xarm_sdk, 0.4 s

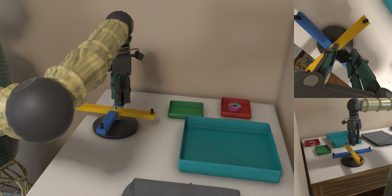R 562 -175 135, -1 0 -100, 10 -99 0, 32. Base. Camera 442 -1163 614, 18 88 -44, 98 -20 1
arm.set_servo_cartesian([561.8, -175.3, 135.0, 179.8, 0.3, 5.9])
arm.set_gripper_position(242)
base.move(0.0, 0.0, 0.0)

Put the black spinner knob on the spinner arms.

arm.set_servo_cartesian([545.3, -144.9, 125.2, 180.6, 0.3, 27.3])
arm.set_gripper_position(164)
